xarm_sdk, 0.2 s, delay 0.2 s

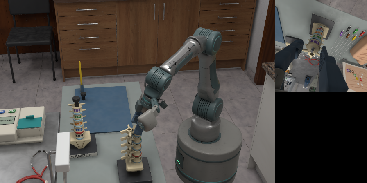R 438 336 1104, 31 -2 -95, -1 100 -2, 53. Base. Camera 614 1538 2044, -12 -84 -53, -99 14 0
arm.set_servo_cartesian([438.3, 336.3, 1103.7, -178.7, 17.8, -179.1])
arm.set_gripper_position(499)
base.move(0.0, 0.0, 0.0)

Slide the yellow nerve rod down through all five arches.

arm.set_servo_cartesian([437.1, 304.0, 1162.4, -178.9, 18.2, -181.0])
arm.set_gripper_position(244)
base.move(0.0, -0.1, 0.0)
